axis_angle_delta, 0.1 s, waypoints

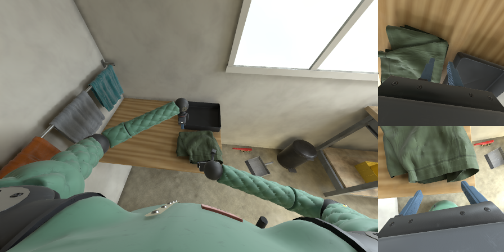R 448 -75 907, 48 5 -88, 10 -99 0, 95. L 715 112 940, 1 1 -100, 100 9 1, 32. Base. Head 6 52. Camera 138 7 1685, 61 6 -79, 10 -100 0

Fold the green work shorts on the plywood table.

right position: 0.0 -0.3 -0.3; rotation: 0.11 -0.99 -0.01 1.2; gripper: 9.3
left position: -0.5 0.1 0.0; rotation: 0.12 -0.40 -0.91 2.3
base: 0.0 0.0 0.0
head: -0.3 0.0
